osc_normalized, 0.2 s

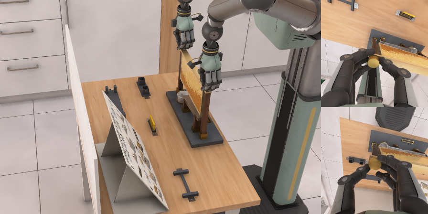R 392 -224 286, 0 0 -100, -27 96 0, 20, tips 0 -18 144, 23 16 146, 0 20 146, -23 9 143. L 392 104 285, 0 0 -100, 21 -98 0, 21, tips 0 18 145, 23 -7 143, 0 -21 146, -23 -14 145. Base. Camera 986 1497 1266, -23 -78 -59, -97 26 3

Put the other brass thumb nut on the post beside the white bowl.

[-0.003, -0.015, -0.005, -0.001, 0.001, -0.710, 0.92, 0.000, 0.000, 0.000, 0.000, 0.000, 0.000, 0.000, 0.000, 0.000, 0.000, 0.000, 0.000, -0.010, -0.013, 0.004, 0.003, 0.000, -0.703, 0.89, 0.000, 0.000, 0.000, 0.000, 0.000, 0.000, 0.000, 0.000, 0.000, 0.000, 0.000, 0.000, 0.000, 0.000, 0.000]
